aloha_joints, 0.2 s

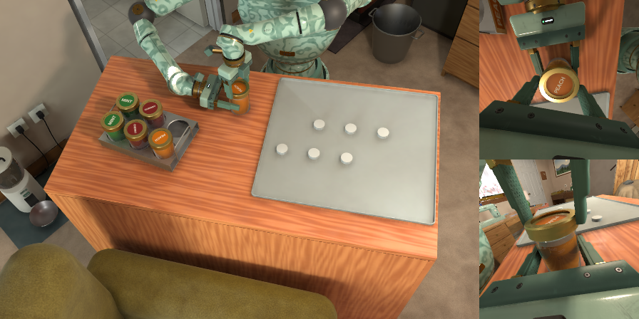R joints 88 58 -99 103 -14 46 -123, 491 -101 52, 4 99 -14, 100 -4 1, 66. L joints 126 -9 -106 69 149 -98 167, 491 -100 110, -1 -1 -100, -91 42 0, 74. Torso joints 235. Base. Camera 1493 250 1297, -51 -20 -84, -23 97 -9
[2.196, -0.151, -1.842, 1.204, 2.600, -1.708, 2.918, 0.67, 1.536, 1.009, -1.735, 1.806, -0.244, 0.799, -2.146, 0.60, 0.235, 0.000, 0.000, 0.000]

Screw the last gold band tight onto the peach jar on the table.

[2.160, -0.140, -1.805, 1.214, 2.561, -1.736, 2.772, 0.58, 1.539, 1.009, -1.737, 1.805, -0.246, 0.798, -2.143, 0.51, 0.235, 0.000, 0.000, 0.000]
